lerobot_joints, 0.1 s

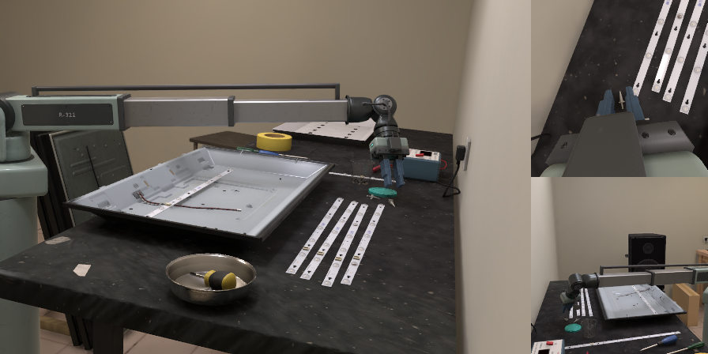R joints 30 95 284 300 -34 -86 77, 946 -667 64, -16 -55 -82, -95 30 -1, 24. Camera -118 -1798 433, 49 84 -24, 87 -49 7
{"j1.pos": 30.4, "j2.pos": 94.9, "j3.pos": 284.4, "j4.pos": 300.1, "j5.pos": -33.7, "j6.pos": -86.2, "j7.pos": 77.1, "grip.pos": 25}

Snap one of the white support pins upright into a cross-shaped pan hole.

{"j1.pos": 30.1, "j2.pos": 94.3, "j3.pos": 285.3, "j4.pos": 300.9, "j5.pos": -34.0, "j6.pos": -85.9, "j7.pos": 76.6, "grip.pos": 25}
